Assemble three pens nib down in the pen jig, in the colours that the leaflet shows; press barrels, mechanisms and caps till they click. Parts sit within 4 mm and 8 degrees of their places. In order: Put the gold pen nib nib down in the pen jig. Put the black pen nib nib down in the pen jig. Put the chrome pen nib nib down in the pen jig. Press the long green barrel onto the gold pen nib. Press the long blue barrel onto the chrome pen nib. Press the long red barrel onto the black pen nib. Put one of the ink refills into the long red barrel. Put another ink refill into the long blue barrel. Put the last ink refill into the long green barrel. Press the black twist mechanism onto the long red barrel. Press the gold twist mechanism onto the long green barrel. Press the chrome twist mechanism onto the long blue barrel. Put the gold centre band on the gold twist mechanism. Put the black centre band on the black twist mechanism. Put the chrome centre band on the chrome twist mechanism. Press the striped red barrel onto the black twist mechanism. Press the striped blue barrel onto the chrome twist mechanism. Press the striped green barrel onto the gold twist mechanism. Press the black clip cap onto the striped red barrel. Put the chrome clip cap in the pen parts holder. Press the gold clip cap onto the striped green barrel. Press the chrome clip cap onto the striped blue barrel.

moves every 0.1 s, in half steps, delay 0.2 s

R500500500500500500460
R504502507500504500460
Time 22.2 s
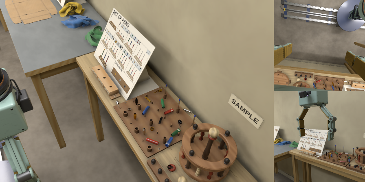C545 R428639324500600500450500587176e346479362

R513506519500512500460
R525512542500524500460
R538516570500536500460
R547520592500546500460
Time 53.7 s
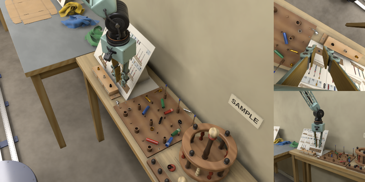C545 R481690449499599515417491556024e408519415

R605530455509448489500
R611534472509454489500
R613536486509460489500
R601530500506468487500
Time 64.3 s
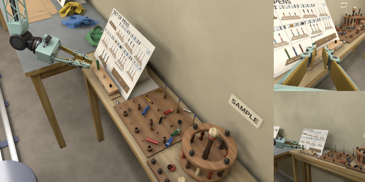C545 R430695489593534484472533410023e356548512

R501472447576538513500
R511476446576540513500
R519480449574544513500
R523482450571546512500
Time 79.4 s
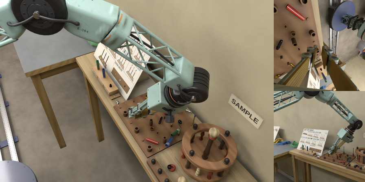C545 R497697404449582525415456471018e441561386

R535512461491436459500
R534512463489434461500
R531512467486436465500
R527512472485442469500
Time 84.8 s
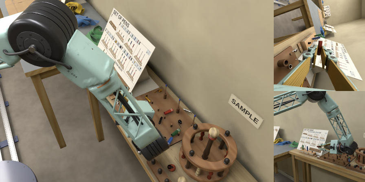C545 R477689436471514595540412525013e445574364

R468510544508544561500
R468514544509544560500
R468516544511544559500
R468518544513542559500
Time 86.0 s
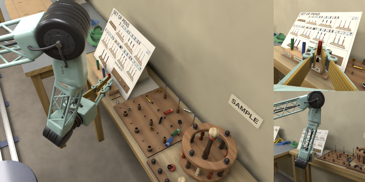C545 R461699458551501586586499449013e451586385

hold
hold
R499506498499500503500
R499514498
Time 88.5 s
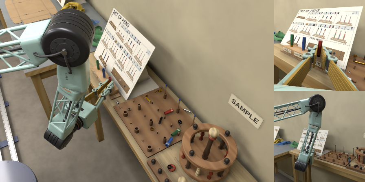C545 R461704458551501586586500449013e451589385

hold
hold
R500502500
R500506500
R500506500
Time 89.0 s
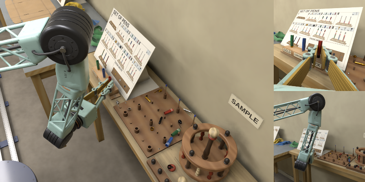C545 R461703458551501586586500449013e451589385

R500504500500500500510
R500502500500500500509
hold
hold
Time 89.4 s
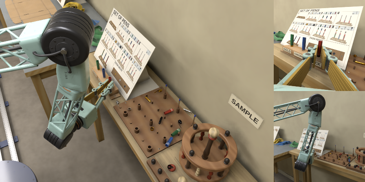C545 R461704458551501586586500449013e452590385

hold
hold
hold
R496498493
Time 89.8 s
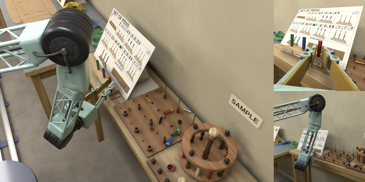C545 R461704458551501586586500449022e452590385

R492492484497500499500
R492470463485502494500
R496452449473504490493
R509444444464504487500
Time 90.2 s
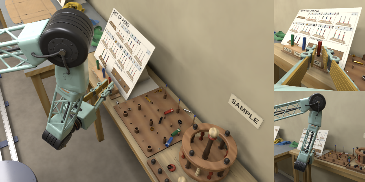C545 R460702454551503586586496449022e450586381

R526454451457504485500
R535458453455502485500
R544460454453502486500
R553466457451502487500
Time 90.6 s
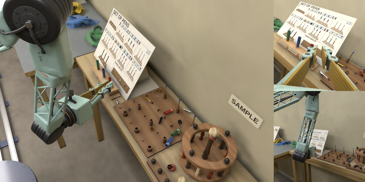C545 R464691443555520581582472450015e439558373

R560468459449500487500
R574472456444498489500
R586474455439496489500
R597478455433492489500
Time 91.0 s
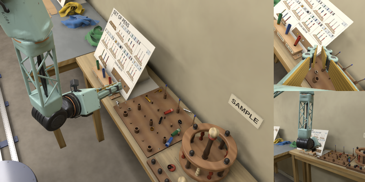C545 R477685434557541571579449466015e423533375

R605480455429490490500
R612482456428488492500
R618488456427486495500
R610492463434486497500
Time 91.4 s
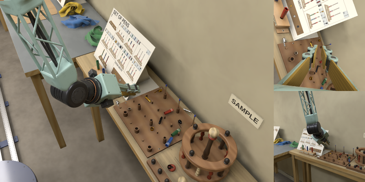C545 R498681424555564553575434502015e410517381

R588494473447488499500
R569494479460490499500
R554496486468494498500
R545498489474496498500
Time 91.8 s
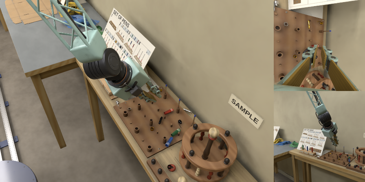C545 R517681417550580533572441535015e408515389

R536498494478496499500
R532500494483496499500
R528500495485496501500
R526500496485496501500
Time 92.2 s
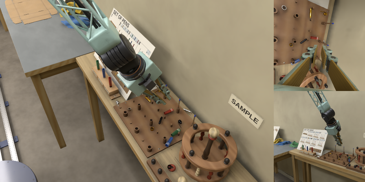C545 R524681415548585523570447547015e410517392

R525500494485496501500
R525500494487494500500
R523502492488494502500
R523504492486494503500
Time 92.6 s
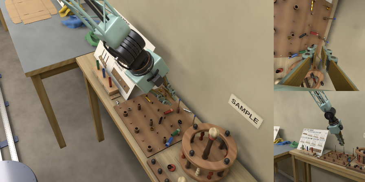C545 R530680414546587517569453555015e412519394

R525504494486494503500
R527504493484494503500
R532502489482492502500
R540506487478488505500
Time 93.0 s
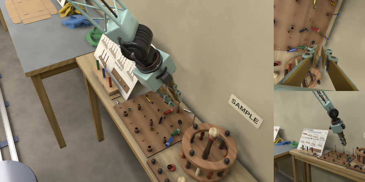C545 R535681412543590511567460563015e415522397

R553510482471484508500
R563512479463480510500
R562514477462480513500
R556514477462480513500
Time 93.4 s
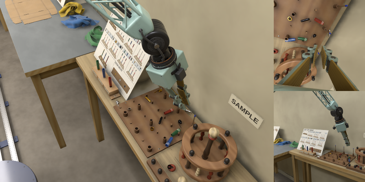C545 R546683409537593498560478577015e422531400

R541510484470484510500
R524508490478490505500
R511504494
hold
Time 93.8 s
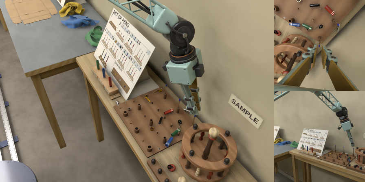C545 R555685405529594483551500586015e430544405

R501500502497500499500
R498498501
hold
hold
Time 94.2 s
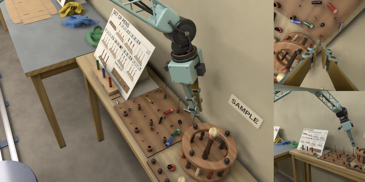C545 R555685405529594481550502586015e430544406

hold
R504516499
R506530498
R507538496
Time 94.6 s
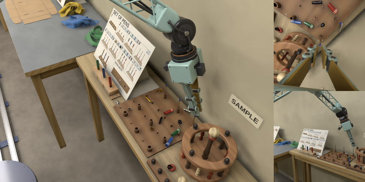C545 R555686405529594481550501586015e431545406

R505532496502500499500
R504524499
R502516499
R500504500
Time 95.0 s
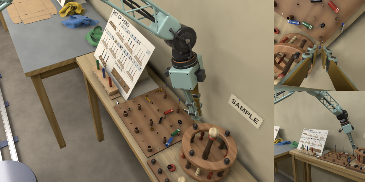C545 R556693404529594482551501586015e433549406

hold
hold
R500500500500500500485
hold
hold
